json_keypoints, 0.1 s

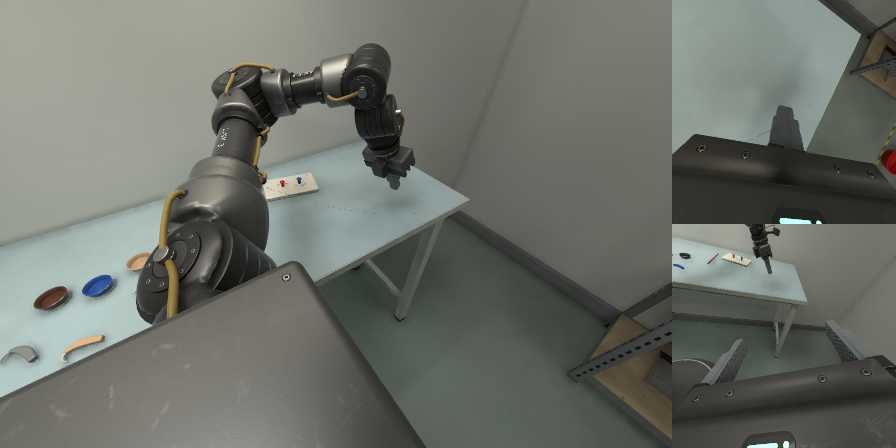R 505 -104 1031, 19 90 -38, 90 -1 43, 110. L 521 443 881, 43 0 -90, 24 -97 11, 0. Camera 95 70 1245, 40 61 -68, 84 -54 0
{"right": {"points": [482.1, -212.3, 1077.0, 446.0, -103.4, 1003.1, 563.3, -104.0, 1059.2]}, "left": {"points": [470.1, 443.0, 989.2, 523.8, 433.5, 881.9, 519.1, 452.8, 879.7]}}

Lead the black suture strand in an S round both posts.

{"right": {"points": [482.1, -212.3, 1077.4, 446.0, -103.3, 1003.6, 563.3, -104.0, 1059.7]}, "left": {"points": [493.2, 419.7, 970.0, 541.8, 424.2, 859.9, 535.0, 443.4, 859.6]}}
